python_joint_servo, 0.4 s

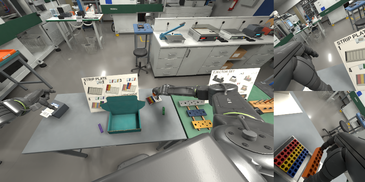R joints 56 57 -95 82 32 -29 57, 545 -347 62, 1 -8 -100, 100 9 1, 48, tips 13 -4 104, 12 75 105, 6 38 53, -8 36 47, -18 35 43. L joints 114 83 -122 131 40 -44 78, 498 275 355, 29 -22 -93, -96 -7 -29, 59, tips 13 10 103, 13 -86 105, 5 -36 62, -9 -34 56, -18 -33 50. Torso joints 910. Base. Head -19 50. Camera 127 -25 725, 60 -21 -77, -33 -95 0
right.servo_j([0.983, 0.991, -1.651, 1.430, 0.559, -0.501, 0.990])
right.gripper.move(0.048)
right.move_thumb(0.013, -0.004, 0.104)
right.move_index(0.012, 0.075, 0.105)
right.move_middle(0.006, 0.038, 0.053)
right.move_ring(-0.008, 0.036, 0.047)
right.move_little(-0.018, 0.035, 0.043)
left.servo_j([1.996, 1.444, -2.132, 2.284, 0.698, -0.770, 1.360])
left.gripper.move(0.059)
left.move_thumb(0.013, 0.010, 0.103)
left.move_index(0.013, -0.086, 0.105)
left.move_middle(0.005, -0.036, 0.062)
left.move_ring(-0.009, -0.034, 0.056)
left.move_little(-0.018, -0.033, 0.050)
torso.move(0.910)
base.move(0.000, 0.000, 0.000)
head.move(-0.332, 0.874)

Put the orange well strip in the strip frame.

right.servo_j([0.934, 0.938, -1.644, 1.323, 0.553, -0.437, 0.997])
right.gripper.move(0.033)
right.move_thumb(0.014, 0.013, 0.106)
right.move_index(0.014, 0.060, 0.105)
right.move_little(-0.018, 0.035, 0.042)
left.move_thumb(0.013, 0.010, 0.104)
left.move_index(0.013, -0.089, 0.104)
left.move_middle(0.005, -0.037, 0.061)
left.move_ring(-0.009, -0.034, 0.055)
head.move(-0.331, 0.874)
